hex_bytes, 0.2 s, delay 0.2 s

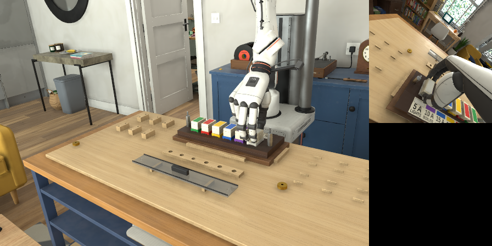R 200 433 953, 0 100 0, -61 0 -79, 47, tips 20 30 176, 33 99 178, 8 99 178, -14 60 80, -31 60 73. Base. Camera 1358, -3 37 93, 100 7 0

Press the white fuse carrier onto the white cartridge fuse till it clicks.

7FC8007D68008008009F97FC7E7801801813801801814802800800800800800800800800800
